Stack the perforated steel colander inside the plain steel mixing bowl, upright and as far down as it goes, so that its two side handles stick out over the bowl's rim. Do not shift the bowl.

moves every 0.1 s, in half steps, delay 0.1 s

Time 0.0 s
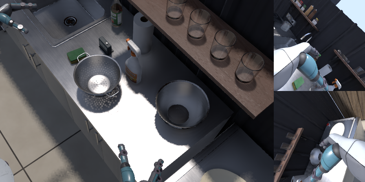C560 R514740326512524596588543479119t521486652i530630654m506630655e524776194 L392758486598517491491499400119t521513652i530370654m506370654e316853420

hold
R501498513498502499500t500503501i500497501m500496500 L504504500507502503500t500497501i500503501m500504500
R504494536496504499500t500507501i500493501m500493500 L513510499519506507500t500493501i500507501m500507500
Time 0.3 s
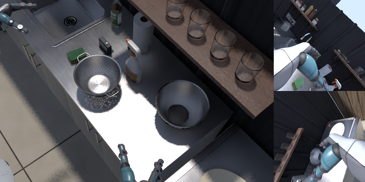C560 R514740326512525596588543478119t521487652i530630654m506630655e524776194 L392758486598517491491500400119t521513652i530370654m506370654e316853420

R507490562494506498500t500510501i500490501m500490500 L523518500530512511500t500490501i500510501m500510500
R506490586493508497500t500511500i500490500m500489500 L532522499542518514500t500489500i500510500m500511500
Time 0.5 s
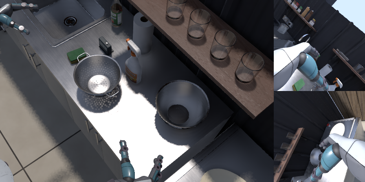C560 R514739330513526596588542476112t521492653i530624655m506625654e526775199 L394759485597521490488508401112t522508653i530376655m506375654e316854420

R500494596493508497500t500506500i500491500m500490500 L537524497549520516500t500493500m500504500
R491500597493508497500t500507501i500496500m500498500e523462622 L539524493549520516500t500493501i500504500m500503500
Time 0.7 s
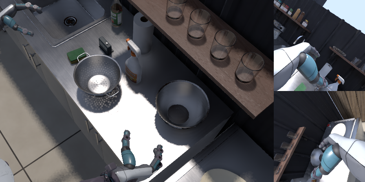C560 R515738340516529594587540473098t522499653i530617655m506618654e531773212 L398762485595528487480524405098t522501653i530383655m506382654e316855419

R485506592491510495500t500502500i500501500m500499500e509436602 L540522489549520516500t500498500i500500499m500502500
R482508589491510495500t500503500i500499500m500498500e499420583 L541520488551520517500t500498500i500503500m500505500
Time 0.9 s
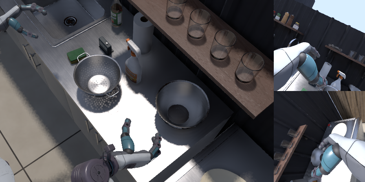C560 R515739350519532593587539469093t522502654i530614655m506616654e534769225 L402765484592536486471539413094t522498654i530385655m506383654e317856419

R475514589493510495500t500507500i500495500m500496500e490412579 L541522488551518517500t500493500i500505500m500502500
R471522589493508497500t499500500i500500499m500499500e482410577 L544524486549518516500t500483500i500511501m500505500e517500506
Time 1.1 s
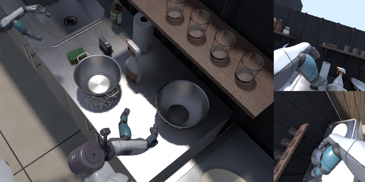C560 R513740359523534591586536465091t522503653i530614655m506614654e534761234 L406767483589544487463553424091t522497653i530386654m506386654e318855419

R469526589491508497500t500501500i500501500m500499500e478414581 L544522486549520516500t500499500i500501500m500501500e517496511
R469530584491508497500t500497500i500501500e472420586 L545524487549520518500t500507500i500497500e513492511
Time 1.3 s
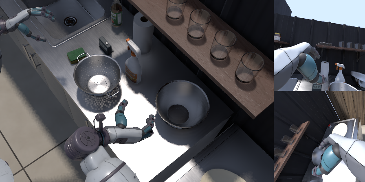C560 R510742369526536589586534461088t521505654i530613654m506613654e532751243 L411770481585552490455564438077t522487654i530393655m506388654e319855420

R463536582491508497500e472434592 L544522486549520516500e510488512
R460540579493508497500e465436594 L544524486551520517500e510488512
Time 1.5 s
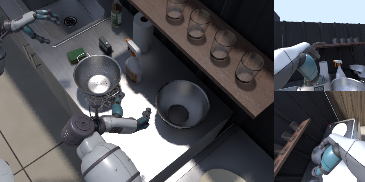C560 R507746378530539587585531457089t521504654i530613655m506613654e530743252 L415773480581558495446570454086t522494654i530389655m506387654e321854421

R460546579493510497500e465454600 L544526486551520517500e511488515
R459546576491510497500e463468604 L544526486549520518500e511486515
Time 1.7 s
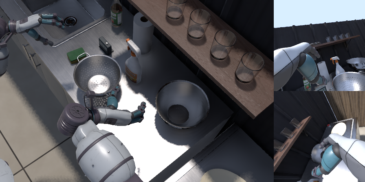C560 R503750387533541585584529453089t521503654i530613655m506613654e527737262 L420776479577563500439574472089t522497654i530388655m506387654e322853422

R460554573491508497500e457466597 L543528488549520518500
R459556570491508497500e454470596 L541528488549520516500
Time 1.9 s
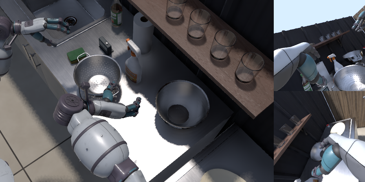C560 R499756395537544582582526449089t521503654i530613655m506613654e523733273 L424779477573568507433574490089t522497654i530388655m506387654e323852424

R459558564491508497500e449470592 L539530487549520516500
R460562562491508497500e446472589 L538530489551520517500
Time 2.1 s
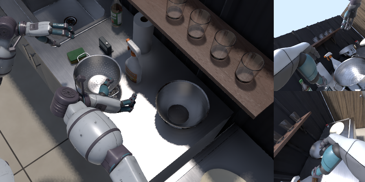C560 R495762402540546579581524446089t521503654i530613655m506613654e518729284 L429782476570570515429570509089t522497654i530388655m506387654e324850425

R464564557493508497500e451492586 L538532491551520517500
R465570553493508497500 L535534492549518518500
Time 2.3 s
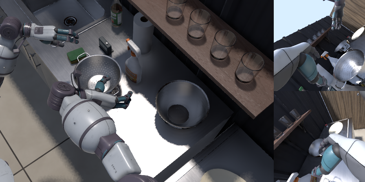C560 R491769408543548577579521443089t521503654i530613655m506613654e512726293 L433785475568570523426562527089t522497654i530388655m506387654e325849426

R471572549491508497500e458520583 L534536494549518518500
R472572545491508497500e447498574 L531536497549520516500
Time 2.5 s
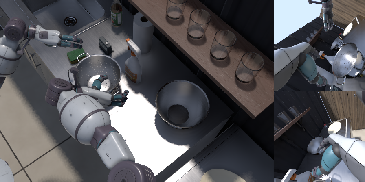C560 R488777414546549574578518439089t521503654i530613655m506613654e508728303 L436789475565569532425551542089t522497654i530388655m506387654e325847428

R476576540493508497500e449502568 L529540498549520516500
R479576533493508497500 L523540500551520519500
